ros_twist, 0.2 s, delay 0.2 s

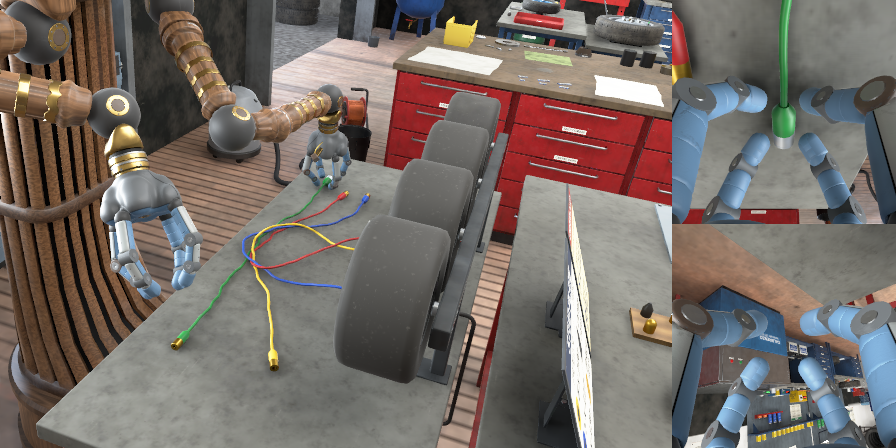R 572 -557 259, 52 -34 -78, 85 16 50, 49, tips 0 -34 179, 33 -1 179, 0 34 179, -34 0 179. L 501 454 22, 0 19 -98, -70 -70 -14, 46, tips 0 32 178, 34 0 178, 0 -33 179, -34 0 179. Base. Camera 1043 -1259 829, -24 85 -47, 94 33 10

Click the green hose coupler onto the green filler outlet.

right_twist: {linear: {x: 0.002, y: 0.001, z: 0.000}, angular: {x: 0.00, y: 0.00, z: 0.00}}
right_gripper: {position: 0.048}
right_thumb: {thumb_x: 0.000, thumb_y: 0.000, thumb_z: 0.000}
right_index: {index_x: 0.000, index_y: 0.000, index_z: 0.000}
right_middle: {middle_x: 0.000, middle_y: 0.000, middle_z: 0.000}
right_ring: {ring_x: 0.000, ring_y: 0.000, ring_z: 0.000}
left_twist: {linear: {x: 0.000, y: -0.002, z: -0.003}, angular: {x: 0.00, y: 0.00, z: 0.00}}
left_gripper: {position: 0.035}
left_thumb: {thumb_x: 0.000, thumb_y: -0.027, thumb_z: -0.014}
left_index: {index_x: -0.044, index_y: 0.001, index_z: -0.018}
left_middle: {middle_x: 0.000, middle_y: 0.050, middle_z: -0.020}
left_ring: {ring_x: 0.048, ring_y: 0.001, ring_z: -0.021}
cmd_vel: {linear: {x: 0.000, y: 0.000}, angular: {z: 0.00}}
